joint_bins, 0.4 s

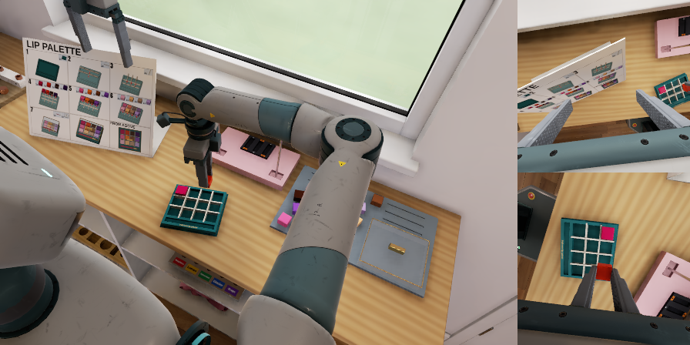R joints 94 2 -96 94 -87 84 -14, 524 117 98, 0 -1 -100, 96 27 -1, 28. L joints 116 58 -97 86 -77 106 -151, 604 458 317, 0 0 -100, 0 -100 0, 128. Torso joints 655. Base. Camera 42 -243 813, 60 26 -76, 45 -89 6

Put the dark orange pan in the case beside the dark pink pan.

119 117 121 120 119 122 128 1 128 128 128 128 128 128 128 255 128 128 128 128
